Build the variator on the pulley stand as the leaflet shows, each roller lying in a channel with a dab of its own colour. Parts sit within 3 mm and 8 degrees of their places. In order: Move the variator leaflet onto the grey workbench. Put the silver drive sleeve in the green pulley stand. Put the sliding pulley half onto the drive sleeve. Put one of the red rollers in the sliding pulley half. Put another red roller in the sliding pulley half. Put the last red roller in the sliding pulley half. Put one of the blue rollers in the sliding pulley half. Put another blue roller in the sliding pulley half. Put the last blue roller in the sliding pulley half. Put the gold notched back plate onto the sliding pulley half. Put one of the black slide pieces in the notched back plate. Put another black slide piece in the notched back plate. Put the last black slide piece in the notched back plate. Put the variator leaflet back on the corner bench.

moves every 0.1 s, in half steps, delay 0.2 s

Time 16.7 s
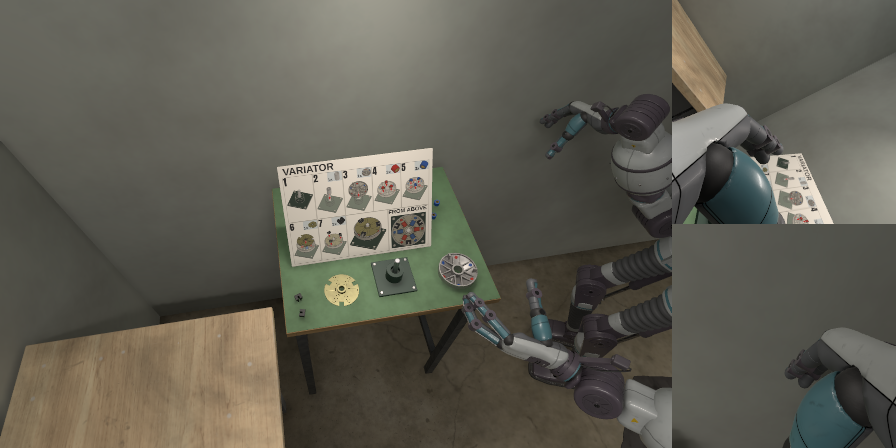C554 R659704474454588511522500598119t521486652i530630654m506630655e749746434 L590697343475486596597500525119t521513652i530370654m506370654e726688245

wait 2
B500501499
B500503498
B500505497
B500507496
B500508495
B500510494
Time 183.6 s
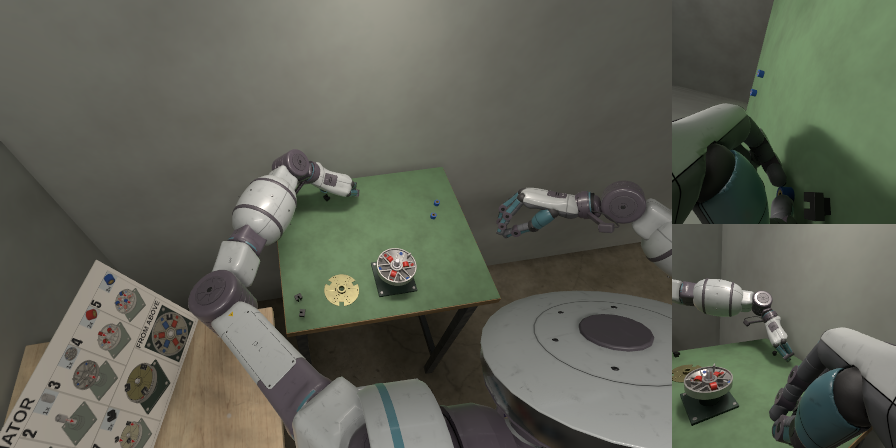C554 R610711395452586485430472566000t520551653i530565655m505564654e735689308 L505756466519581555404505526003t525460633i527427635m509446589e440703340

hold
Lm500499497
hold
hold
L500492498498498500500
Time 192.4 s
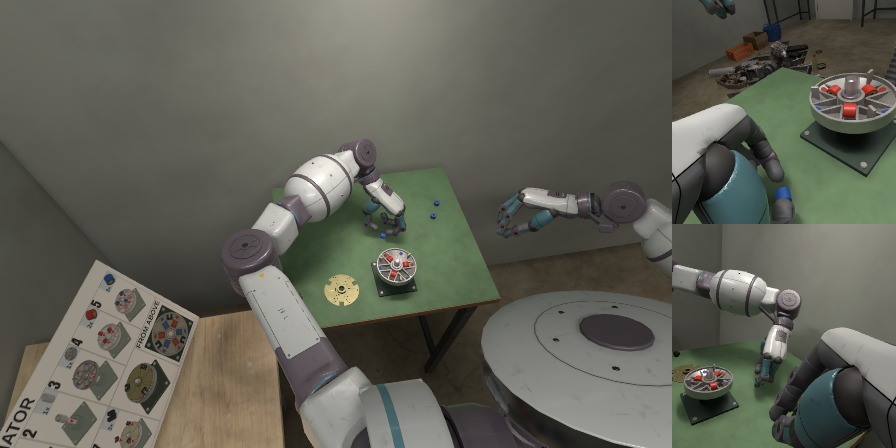C554 R610711395452586485430472566000t520551653i530565655m505564654e735689308 L535752420488595471405498530010t524463633i526420636m508446593e456689358

L500510498
L500506500
hold
hold
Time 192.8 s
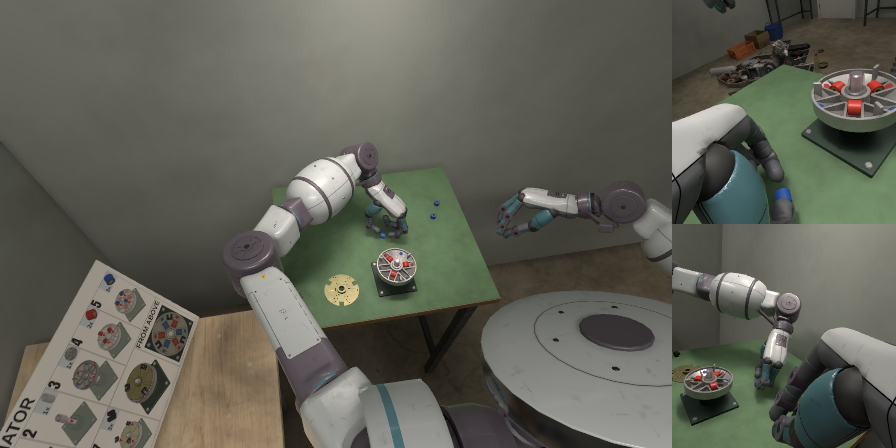C554 R610711395452586485430472566000t520551653i530565655m505564654e735689308 L536755420489595470404498529010t524463633i526420636m508446593e457691358

hold
L500498500t500497500i500504500
Lt500495500i500505500
Li501506500
Li501506500
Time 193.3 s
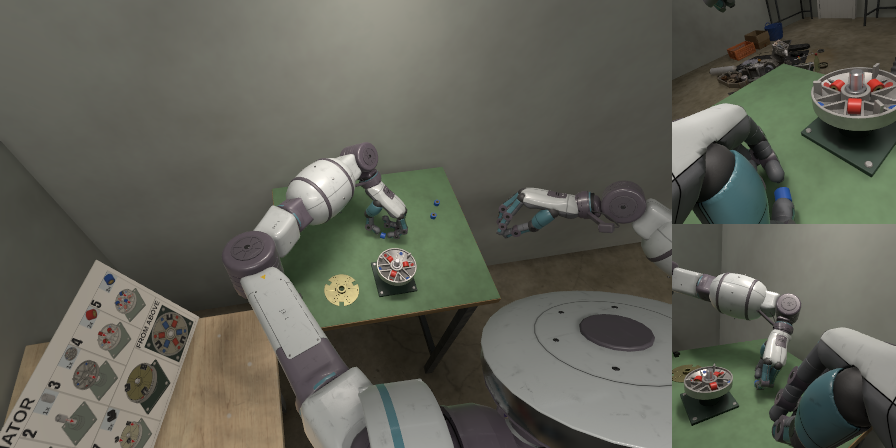C554 R610711395452586485430472566000t520551653i530565655m505564654e735689308 L536755420489595470404498529008t524462633i526422636m508446593e457691358

Lt500498500i501506500
Lt500498500i501506500
Lt500497500i501506500
Lt500500499i500502498m500500499
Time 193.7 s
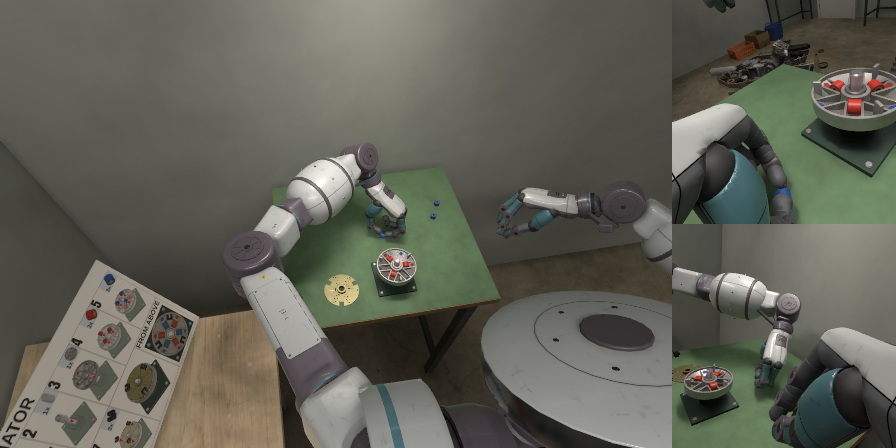C554 R610711395452586485430472566000t520551653i530565655m505564654e735689308 L536755420489595470404498529000t524458633i527429636m508446593e457691358

Lt500498498i500502497m500500496
L500496498
L500490498t501495498i501504499m500500496
L501480496502500500500m500500496e492484500
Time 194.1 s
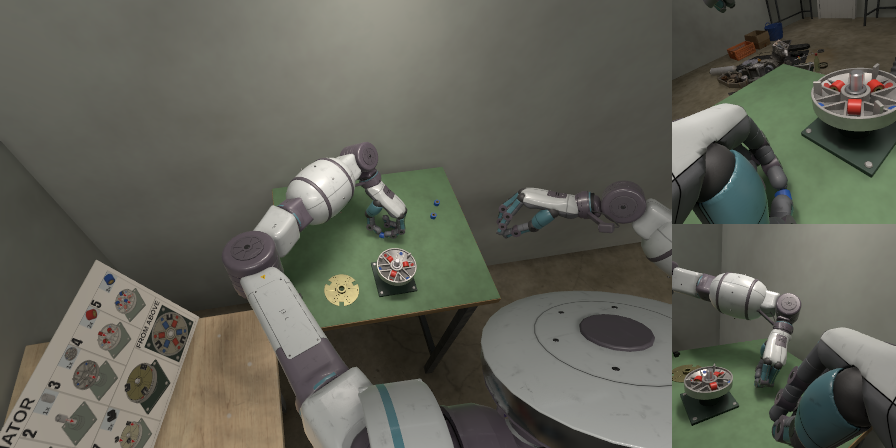C554 R610711395452586485430472566000t520551653i530565655m505564654e735689308 L536755420489595470404498529001t524459634i527430635m508446591e457691358

L502474492
L503466488502500502500m500500496
Ri500498499 L506460485501498504500
L509456477503498505500
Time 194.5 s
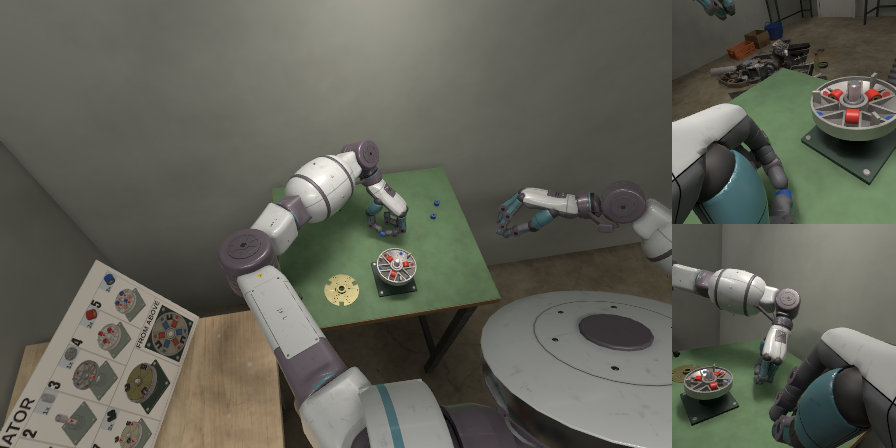C554 R610711395452586485430472566000t520551653i530565655m505564654e735689308 L536751419488595471404497529000t524458633i528430636m509446586e455689357

L513454468505498505500
L516452458507498504500e469468485
L520450449510498502500
L521454437511500498500
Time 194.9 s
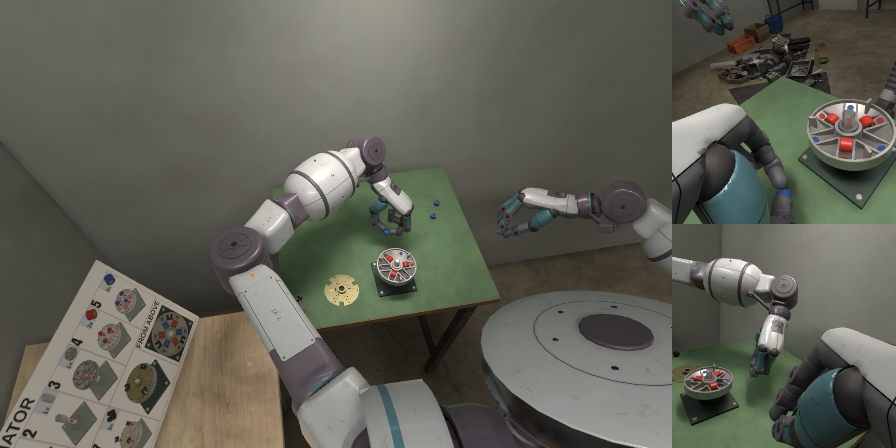C554 R610711395452586485430472566000t520551653i530565655m505564654e735689308 L538742414485595474404493528000t524458634i528430636m509446584e452685356

L523460427512502492500
L519472424511504486500e452498460
L514490429508506483500
L507506444505506487500
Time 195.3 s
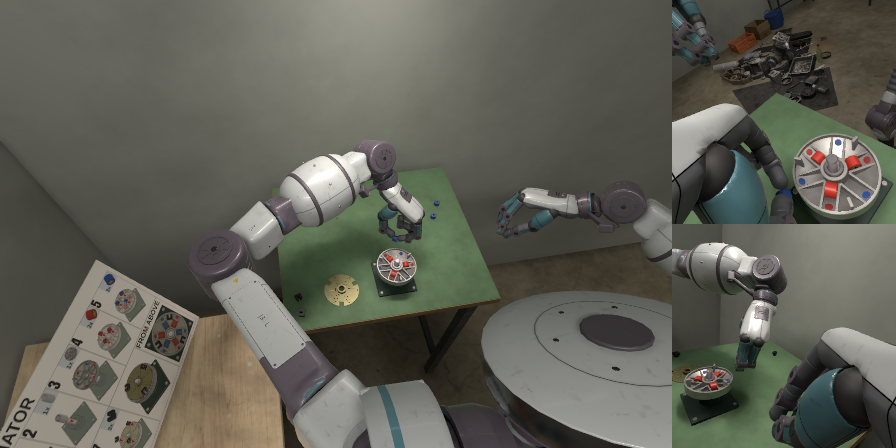C554 R610711395452586485430472566000t520551653i530565655m505564654e735689308 L543733402487598483404492527000t524458634i528430636m509446584e444680351

L502520464502504490500
L502520484
L501514494
hold
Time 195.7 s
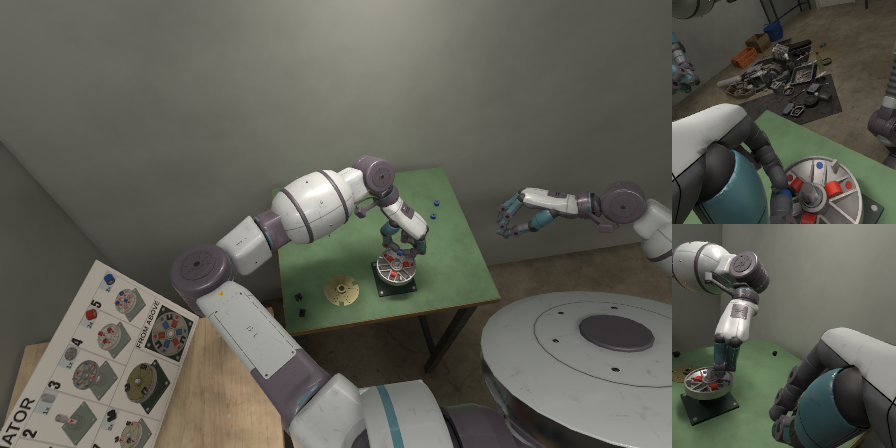C554 R610711395452586485430472566000t520551653i530565655m505564654e735689308 L545735392494599487405498530000t524458634i528430636m509446584e436682344

hold
hold
L500504500500498500500
L502510502500496500500
L502512502500496500500
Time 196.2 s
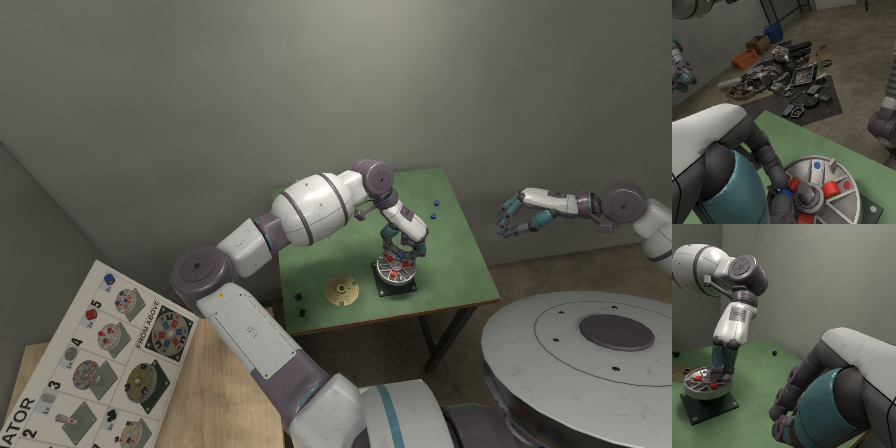C554 R610711395452586485430472566000t520551653i530565655m505564654e735689308 L545736391495599487405499530000t524458634i528430636m509446584e436683343

L500510502
L500506500
hold
hold
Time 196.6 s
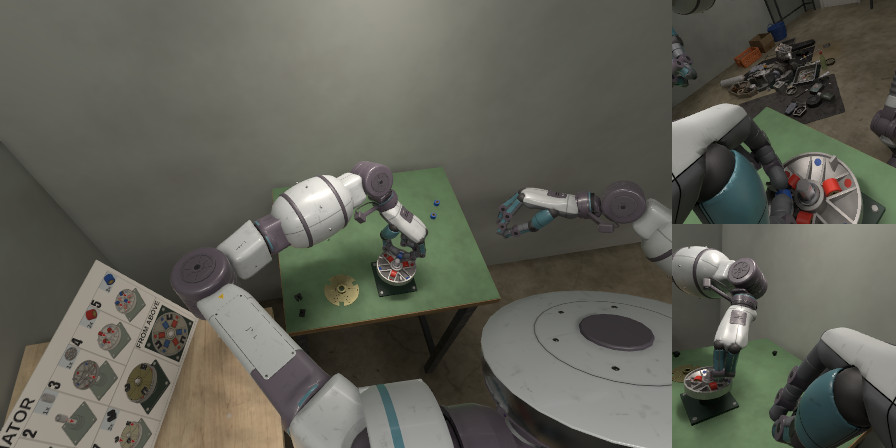C554 R610711395452586485430472566000t520551653i530565655m505564654e735689308 L545738392495599486404499528000t524458634i528430636m509446584e436684343

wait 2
L498502500500498500500
L498504500
L500506500
hold
L500504500
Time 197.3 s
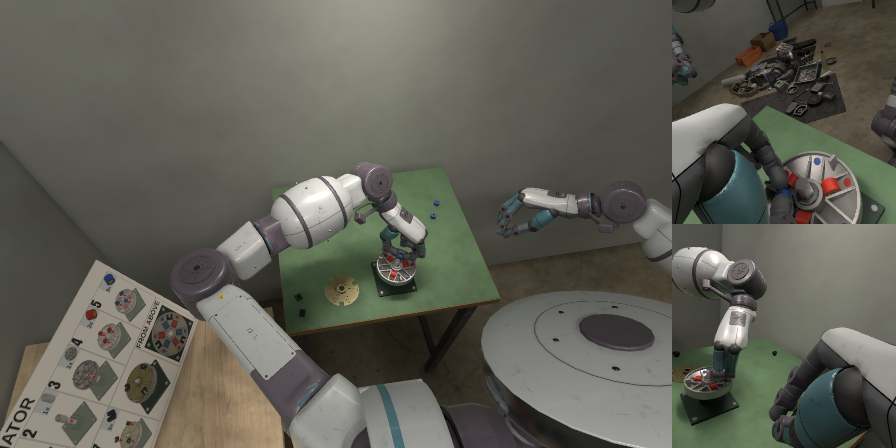C554 R610711395452586485430472566000t520551653i530565655m505564654e735689308 L545738392495599486404499527000t524458634i528430636m509446584e436685343

L500506500
L498510502
L498510502
hold
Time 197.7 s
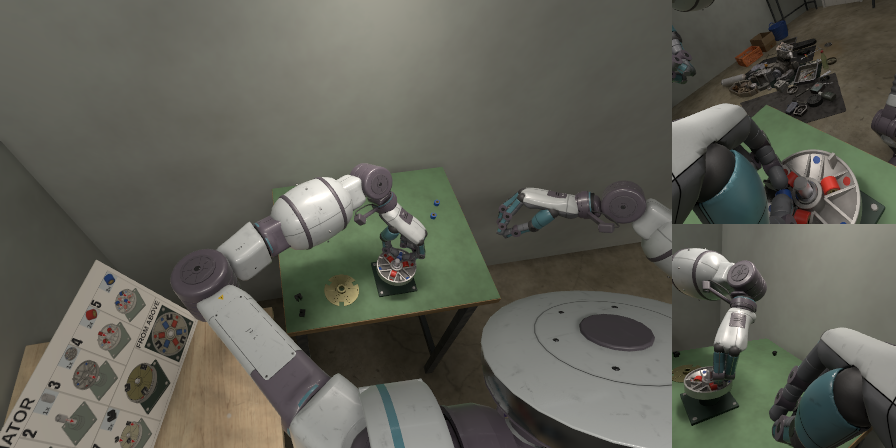C554 R610711395452586485430472566000t520551653i530565655m505564654e735689308 L545739392495599486404499528000t524458634i528430636m509446584e436685343

hold
L500500500
hold
hold
hold
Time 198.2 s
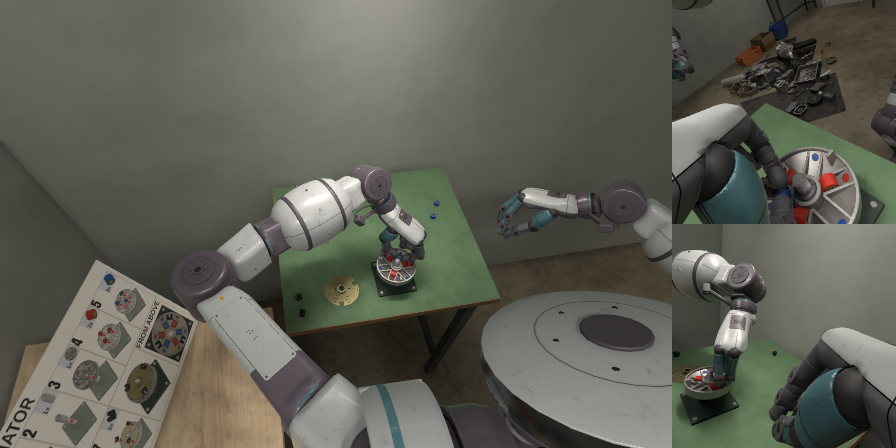C554 R610711395452586485430472566000t520551653i530565655m505564654e735689308 L545740392495599486404499528000t524458634i528430636m509446584e436686342

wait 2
Lt501498500i500502499
Lt500499500i500501500
Lt500501500i500499500
hold
Lt500502500i500498500
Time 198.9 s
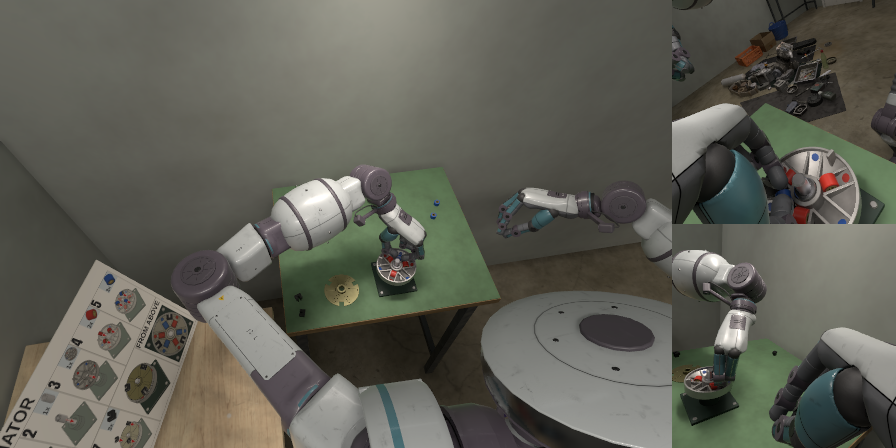C554 R610711395452586485430472566000t520551653i530565655m505564654e735689308 L545740392495599486404499528000t524458634i528430636m509446584e436686342

Lt500502500i500498500
Lt500502500i500496500
hold
Lt500499500i499497500
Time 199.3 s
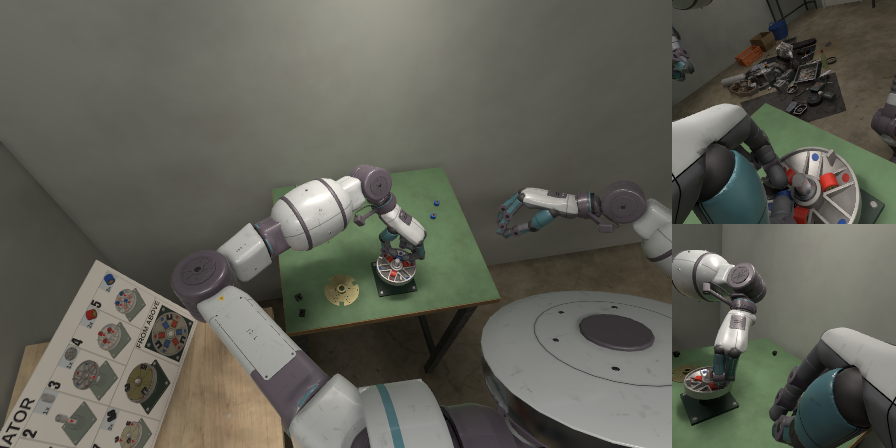C554 R610711395452586485430472566000t520551653i530565655m505564654e735689308 L545740392495599486404499528003t524460634i528429636m509446584e436686342

Li499498500
L500498500
L500496500
L500494500m500500501
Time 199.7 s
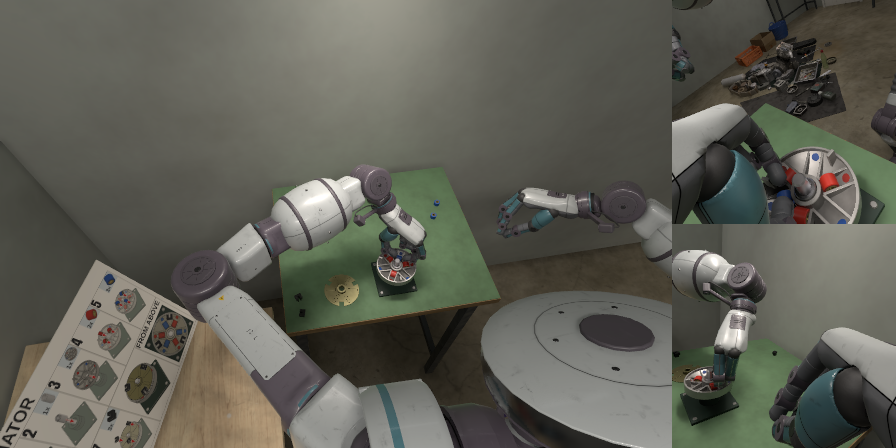C554 R610711395452586485430472566000t520551653i530565655m505564654e735689308 L545740392495599486404499528005t524460634i527425636m509446584e436686342

L500490500m500500505
L500484500m500500507
L500476500t500499499m500500506
L500472500i500500499m500500504
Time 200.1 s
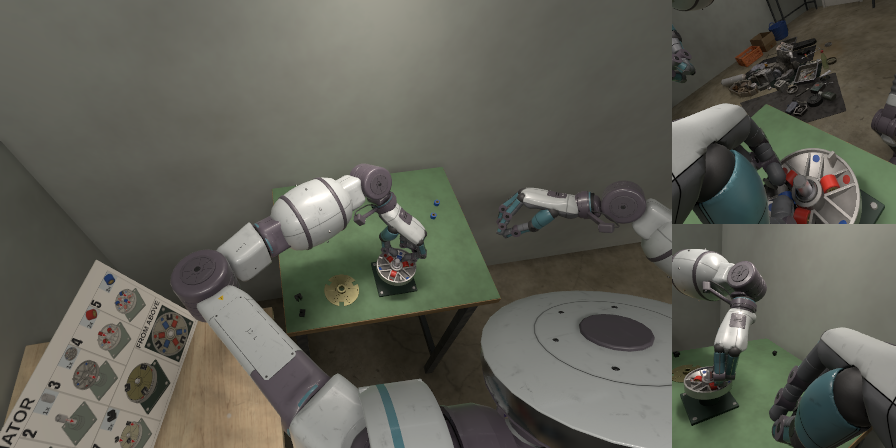C554 R610711395452586485430472566000t520551653i530565655m505564654e735689308 L545739392495599486404499528004t524460634i527425636m509446586e436686342

L500470500
L500476498
hold
L500498500
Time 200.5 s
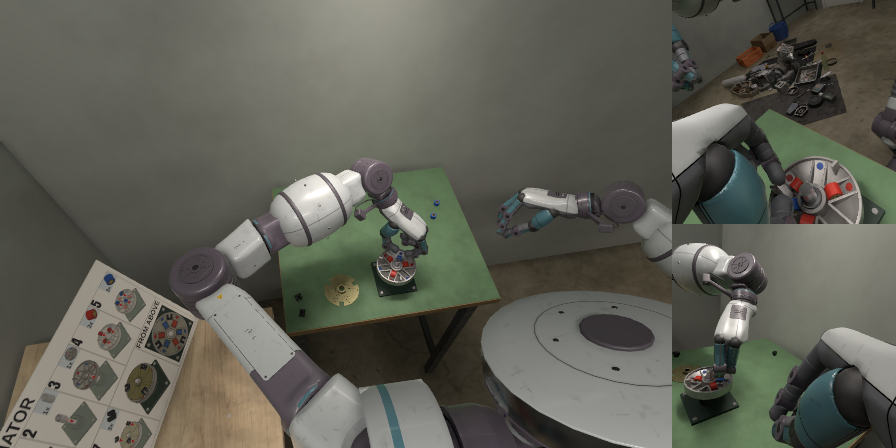C554 R610711395452586485430472566000t520551653i530565655m505564654e735689308 L545734392495599487404499528003t524459633i527425635m509446592e436684343

hold
hold
L503486513496496499500t500502500i500498500
L510476529492488498500t500506500i499494500m500500501
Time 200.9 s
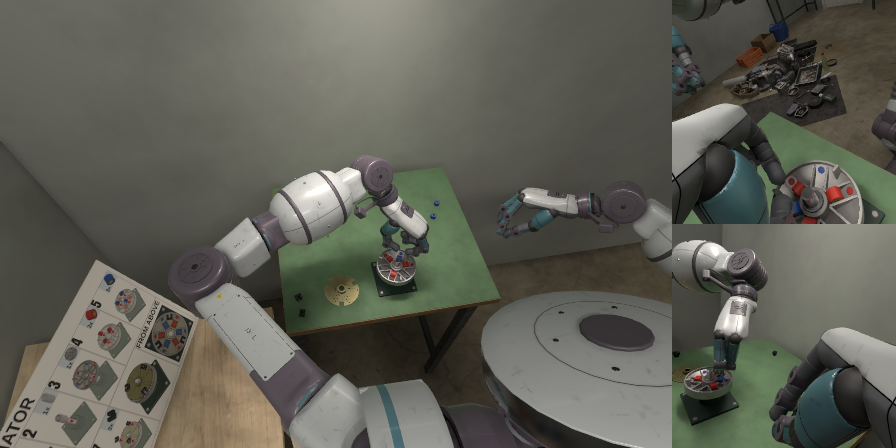C554 R610711395452586485430472566000t520551653i530565655m505564654e735689308 L545732392495599487404499528003t524459633i527425635m509446592e436683343

Ri499497499 L520478554486480497500t500507500i499493500e528492529
L531494573481474496500e542500538
L541510591477468495500e555510545
Ri500497499 L545520599477464495500e562518545
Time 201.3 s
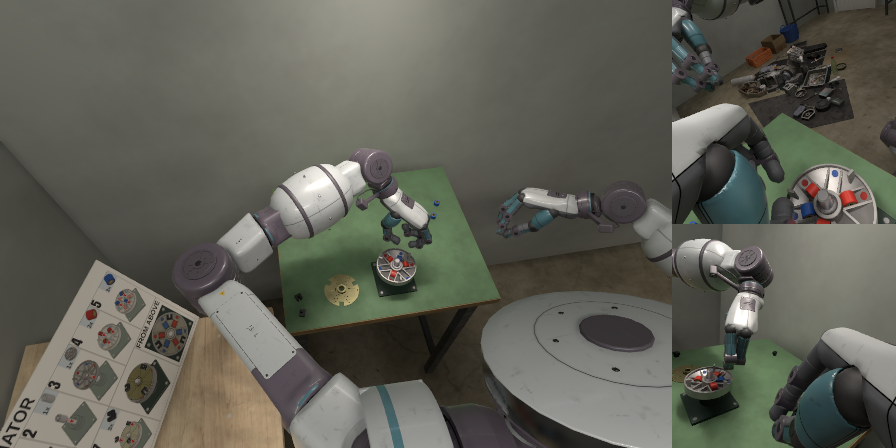C554 R610711395452586485430472566000t520551653i530565655m505564654e735689308 L547729397498598481402501520010t524463633i526420635m509446593e438682346

L549526599479460495500e562522543
L549526598481458496500e561520539
L550530596480456497500e560518534
L550530596482454498500e558516532
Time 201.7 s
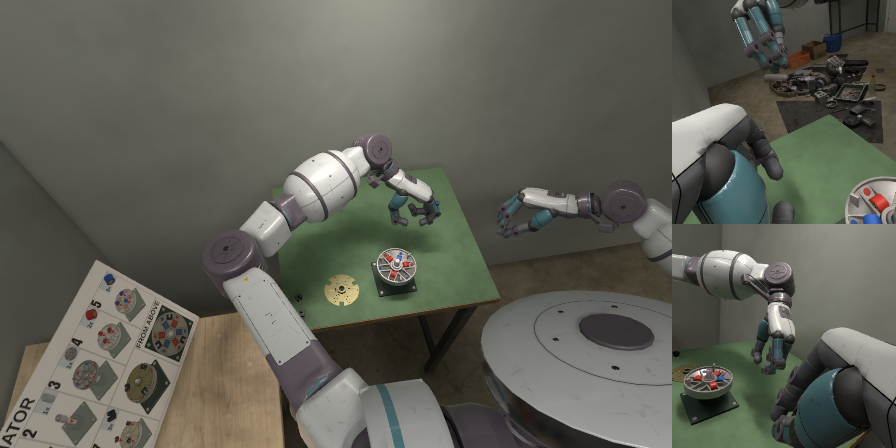C554 R610711395452586485430472566000t520551653i530565655m505564654e735689308 L556732415507593465400506496014t524466633i526417635m509446593e450685355

L550532594482452500500e555514527
Ri500498499 L551534590484450500500e553512527
L549532583485452501500e547508521
L543532571485454501500e541508518
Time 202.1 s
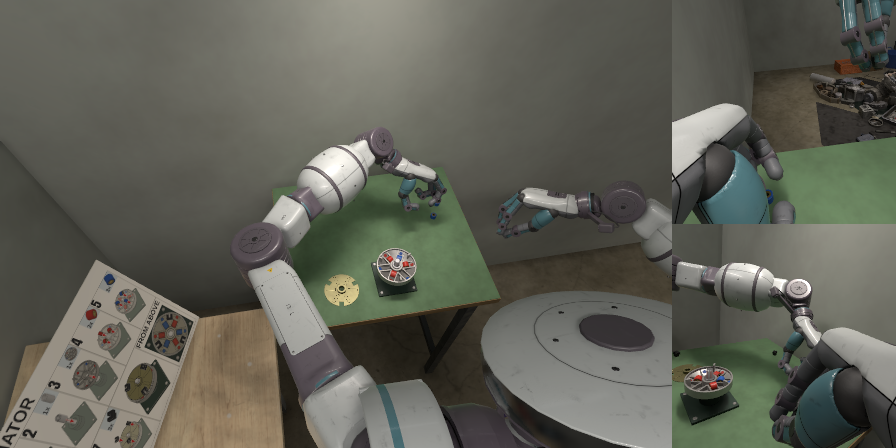C554 R610711395452586485430473566000t520551653i530565655m505564654e735689308 L566737434521587456407504465014t524466633i526417635m509446593e463688362

L534532557487460501500e532508511
L527534543491466502500e523508507
L518536527496478501500e514510503
L509532514498488502500
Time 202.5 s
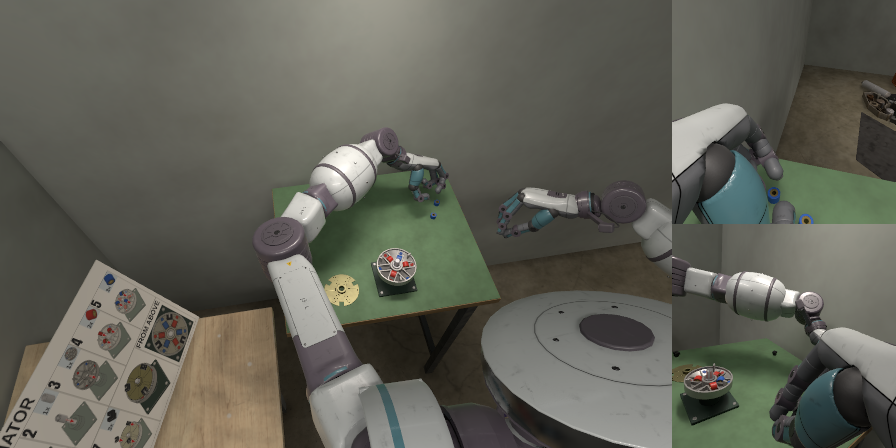C554 R610711395452586485430472566000t520551653i530565654m505564654e735689308 L575743449534582454422498438014t524466633i526417635m509446593e473690366

L505520505500494500500
hold
hold
hold
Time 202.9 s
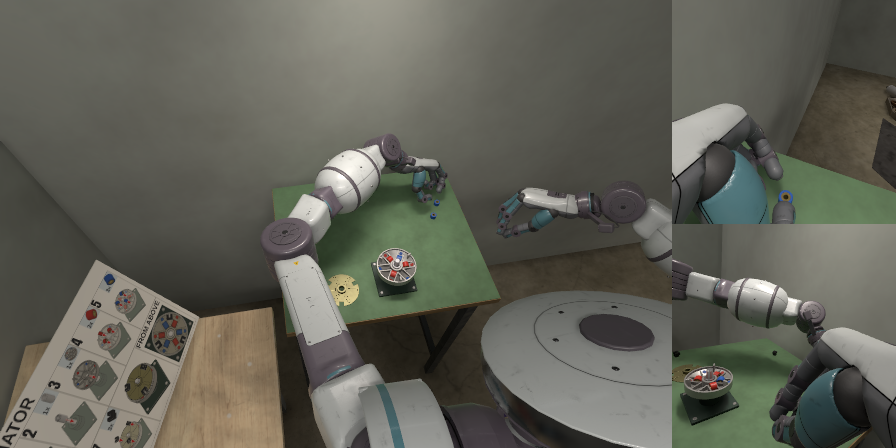C554 R610711395452586485430472566000t520551653i530565654m505564654e735689308 L578749453538581455429495430014t524466633i526417635m509446593e476692367

L506510499
L514518501t500497499i500503499m500500499
L516524500t500499500i500501500m500499500
L512522501t500498500i500502500
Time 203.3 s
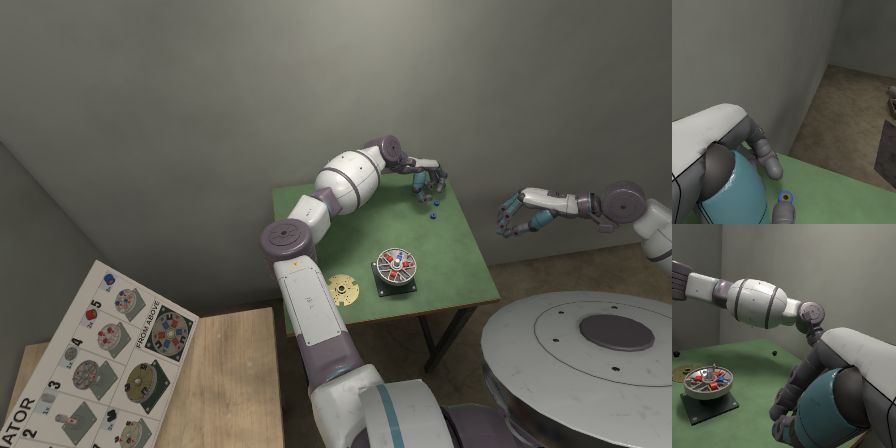C554 R610711395452586485430472566000t520551653i530565654m505564654e735689308 L578749452539581456429495430014t524466633i526417635m509446593e475692367

L508522500t501495499i501505499m500500497
L506518501t500500501i500501500m500501500
L502514500t499500500i500501500
L500512500t499502501i499498501m500500502
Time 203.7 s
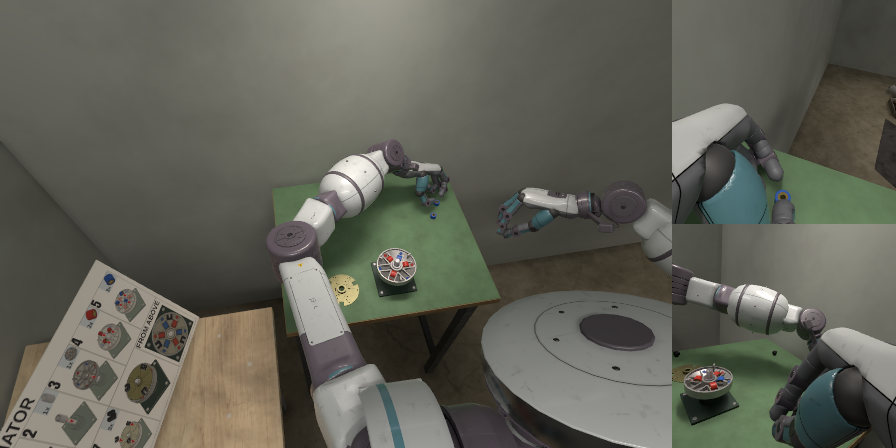C554 R610711395452586485430472566000t520551653i530565654m505564654e735689308 L581754453538581456429495430011t524463633i526420635m509445592e478695367

hold
hold
hold
Lt500498500i500502500
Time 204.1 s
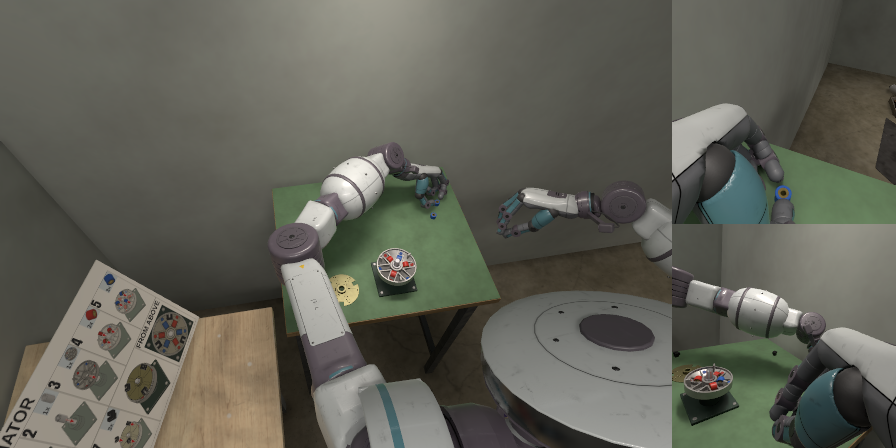C554 R610711395452586485430472566000t520551653i530565654m505564654e735689308 L581757453538581456429495430010t524463633i526420635m509446593e479696367

Lt500494500i500505500
hold
Li500505500
Li500505500
Lt500498500i500505500
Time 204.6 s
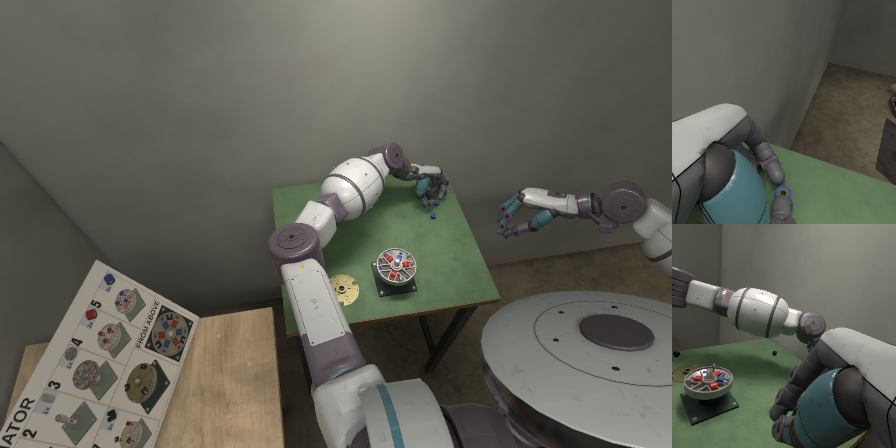C554 R610711395452586485430472566000t520551653i530565654m505564654e735689308 L581757453538581456429495430003t524459633i526424635m509446593e479696367

Lt500502500i500501500
Lt500499498i500502498m500500498
Lm500501496
Lt501497499i501504499
Lm500500496
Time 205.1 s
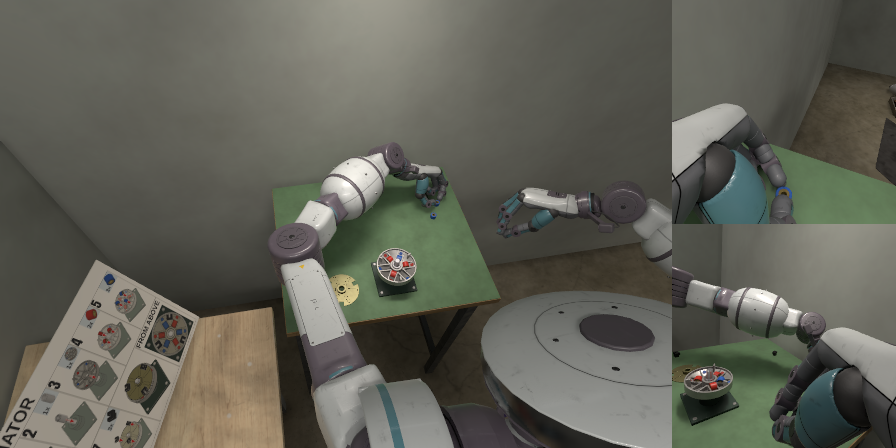C554 R610711395452586485430472566000t520551653i530565654m505564654e735689308 L581756453538581456429495430002t524459633i527427636m509446593e479696367

Lm500500496
Lm500500496
Li500503498m500500496
L500496500
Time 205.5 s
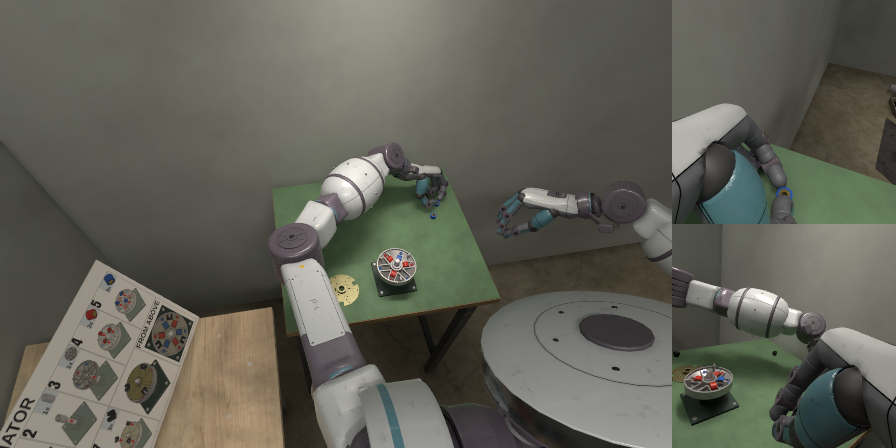C554 R610711395452586485430472566000t520551653i530565654m505564654e735689308 L581756453538581456429495430002t524459634i527428636m509446588e479696367

L500490498502500502500
L497482495505502503500
L492476490509504506500
L483476486514504509500e463466493
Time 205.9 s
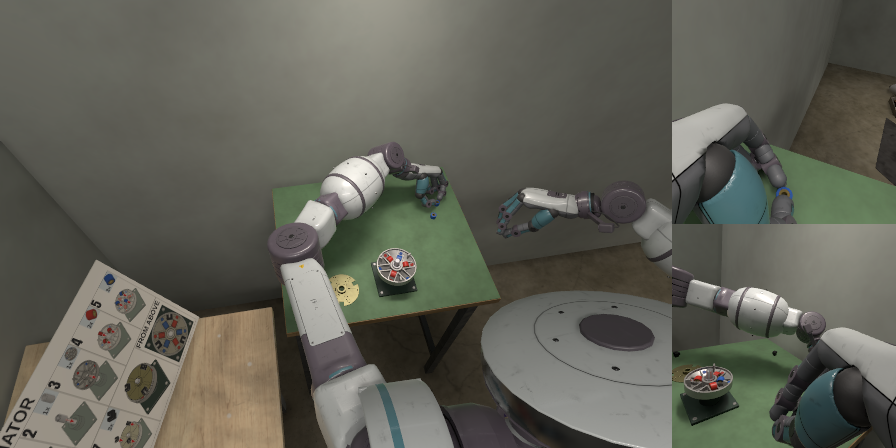C554 R610711395452586485430472566000t520551653i530565654m505564654e735689308 L581756452538581456429495430002t524459634i527428636m509446584e479696367

L475476484518504510500e453462491
L468478480522506511500
L460482477524508514500
L452482475527510514500
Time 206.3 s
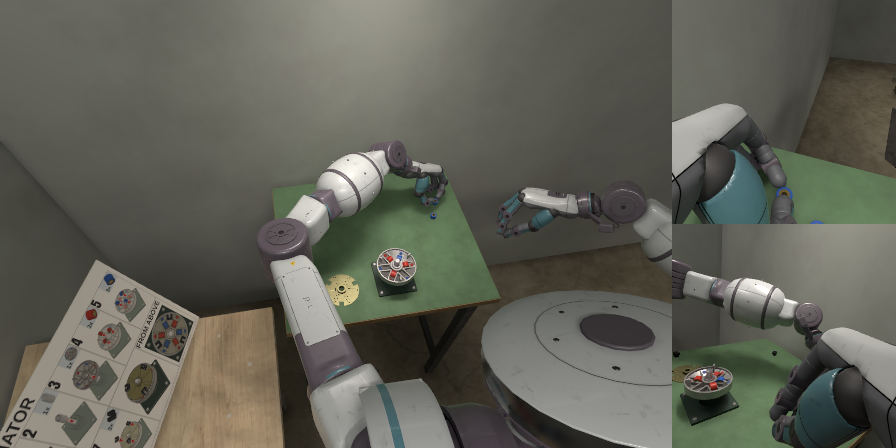C554 R610711395452586485430472566000t520551653i530565654m505564654e735689308 L578751450532587463427498431002t524459634i527428636m509446584e472690366

L447486471531512517500
L440488466535512518500e428458465
L435490462537514519500e423456458
L427492459539516517500e419462449
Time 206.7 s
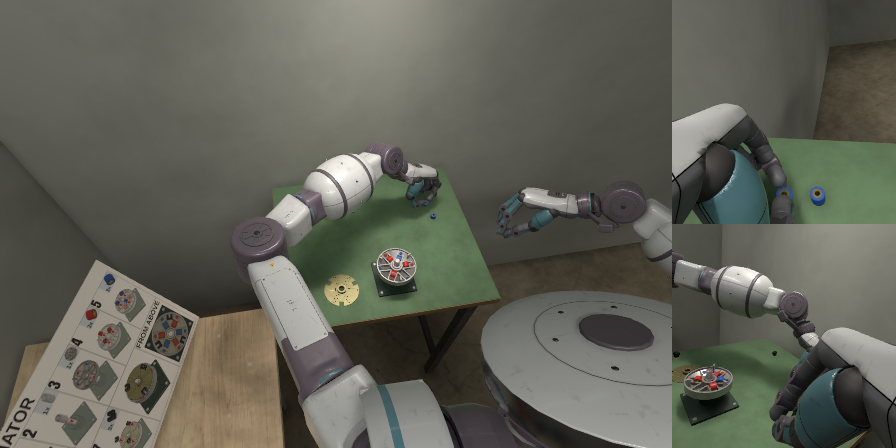C554 R610711395452586485430472566000t520551653i530565654m505564654e735689308 L569748446521596479423503436002t524459634i527428636m509446584e459683361

L423498458541518518500
L422500457541518518500
L425502458539518517500
L429502459537516517500e431486435
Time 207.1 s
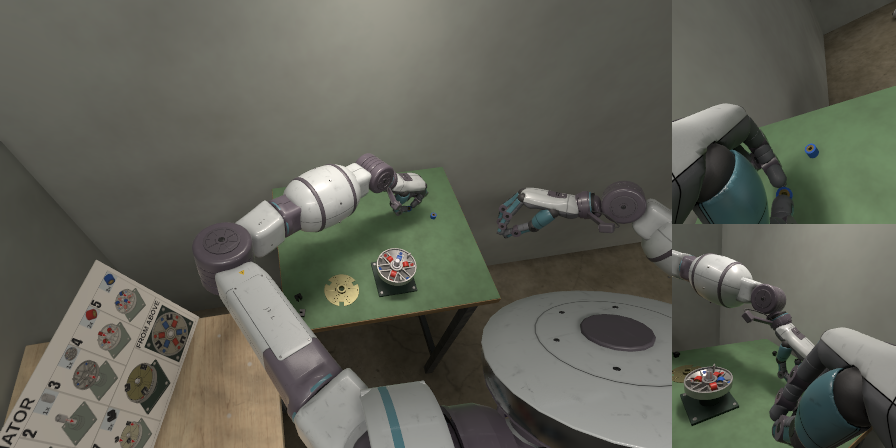C554 R610711395452586485430472566000t520551653i530565654m505564654e735689308 L554747439507600505416509446002t524459634i527428636m509446584e443676351

L435506462535516516500
L439508463534516514500
L440510466532514513500
L442512468530512513500
